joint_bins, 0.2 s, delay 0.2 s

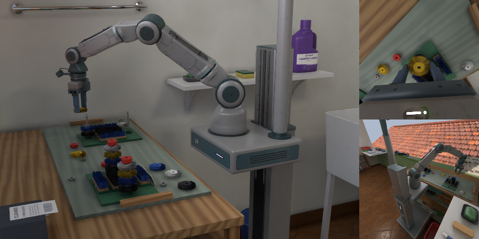R joints 23 46 -22 71 16 66 -9, 569 -364 1036, -1 -1 -100, -59 -81 2, 57. Torso joints 575. Base. Camera 896 1451 1465, -38 -89 -26, -92 40 -2

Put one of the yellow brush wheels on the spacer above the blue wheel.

127 125 128 135 128 124 127 108 128 128 128 128
